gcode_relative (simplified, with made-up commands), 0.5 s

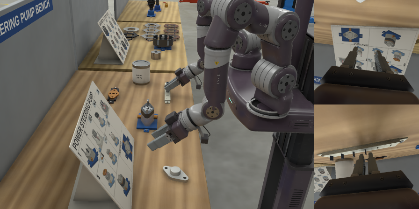R 372 -408 38, 77 -1 -64, 1 100 0, 14. L 414 245 150, 75 -13 -65, 17 99 0, 52. Base. Camera 392 1104 729, 2 -89 -46, -100 -3 2

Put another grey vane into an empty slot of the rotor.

T1 G91 G1 X-1.0 Y0.8 Z0.1 A0.1 B0.0 C0.1 S0.0
